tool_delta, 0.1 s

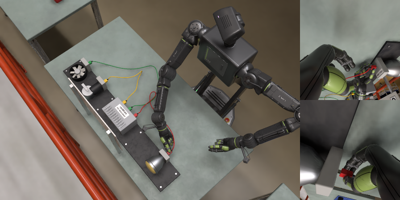R 57 1731 428, 37 10 -92, 7 99 13, 8, tips 14 35 124, 23 57 125, 6 59 125, -10 43 56, -22 42 51. L 295 1632 422, -100 6 2, -6 -100 -6, 25, tips 15 -27 125, 24 -67 125, 6 -67 125, -10 -40 66, -22 -39 59. Base. Camera 1787, -3 91 41, 100 3 0

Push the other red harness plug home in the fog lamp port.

R505497501500501500492t505527488i498486494m499485492r500500500l500500500 L500500500500500500499t500500500i500500500m500501500r500500500l500500500 B500500500
